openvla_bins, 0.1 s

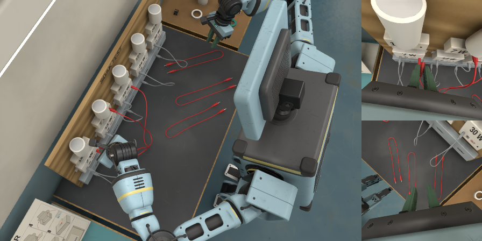R 130 -330 1374, -25 49 83, -55 -78 30, 24. L -289 108 1224, -51 1 86, 51 -80 31, 11. Base. Camera 1446, 1 -36 -93

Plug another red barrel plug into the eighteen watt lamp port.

128 128 128 128 128 128 56 124 127 127 129 126 121 0 128 128 128
